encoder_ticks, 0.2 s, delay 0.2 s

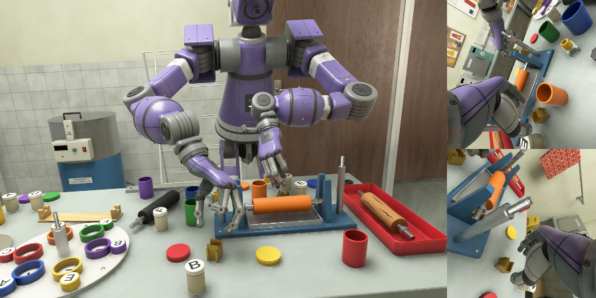R joints 79 38 -63 75 68 -44 -45, 646 -170 876, 39 -19 -90, 41 91 -1, 47, tips 15 16 125, 24 78 126, 6 78 126, -10 41 66. L joints 81 22 -90 118 14 -101 58, 432 19 878, 16 41 -90, -92 38 1, 46, tips 15 -17 124, 23 -77 125, 6 -77 126, -10 -40 66. Torso joints 456. Base. Camera 1190 -167 1190, -96 4 -28, 6 100 -5
2950,2479,1326,2905,2816,1547,1538,47,15,16,125,24,78,126,6,78,126,-10,41,66,2966,2297,1025,3389,2213,896,2705,46,15,-17,124,23,-77,125,6,-77,126,-10,-40,66,456,0,0,2048

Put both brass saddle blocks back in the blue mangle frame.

2941,2475,1326,2890,2827,1560,1510,47,15,16,125,24,78,126,6,79,126,-10,41,65,2953,2295,1015,3374,2197,909,2710,45,15,-16,124,23,-77,125,6,-77,126,-10,-40,66,456,0,0,2048
